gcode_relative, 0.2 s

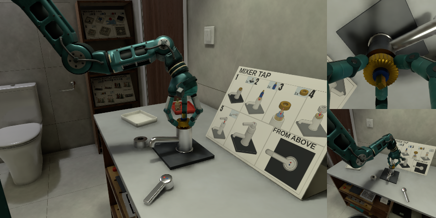R 433 -326 941, 0 0 -100, -13 99 0, 40, tips 0 -29 151, 24 14 151, -25 14 151. Camera -126 -830 1229, 65 70 -31, 72 -69 -4

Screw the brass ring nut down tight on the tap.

G91 G1 X-0.8 Y-0.3 Z0.4 A-0.2 B0.3 C-21.3 S25.4
M100 (thumb) 0.0 -3.5 1.7
M100 (index) 4.4 1.6 2.7
M100 (middle) -3.3 2.6 2.8
